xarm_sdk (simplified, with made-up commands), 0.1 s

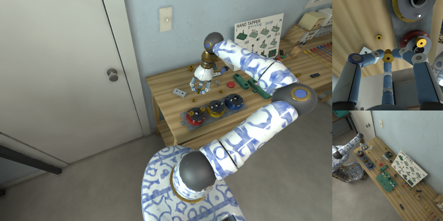R 424 -232 131, -1 5 -100, -71 71 4, 18, tips 0 -16 146, 16 9 146, -15 9 146. Base. Head -22 55. Camera 7 124 676, 53 -21 -82, -37 -93 0
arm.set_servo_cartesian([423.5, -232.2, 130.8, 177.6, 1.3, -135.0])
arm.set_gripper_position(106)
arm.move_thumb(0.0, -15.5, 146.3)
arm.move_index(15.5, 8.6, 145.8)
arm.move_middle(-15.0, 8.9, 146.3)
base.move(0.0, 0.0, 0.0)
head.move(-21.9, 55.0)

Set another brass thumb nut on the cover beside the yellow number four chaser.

arm.set_servo_cartesian([366.2, -261.3, 129.6, 176.7, 0.6, -112.0])
arm.set_gripper_position(18)
arm.move_thumb(0.0, 5.4, 134.4)
arm.move_index(-8.6, -6.0, 129.0)
arm.move_middle(11.6, -7.2, 127.6)
base.move(-0.2, 0.0, 0.0)
